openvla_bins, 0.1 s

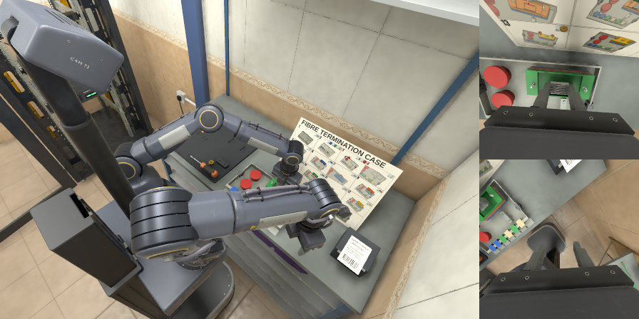R 162 228 666, -2 65 76, 27 74 -62, 56. L 183 121 1000, -3 65 76, 73 53 -43, 35. Base. Camera 902, 2 -65 -76

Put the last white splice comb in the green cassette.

128 128 128 128 128 128 129 128 129 129 128 128 128 70 128 128 128
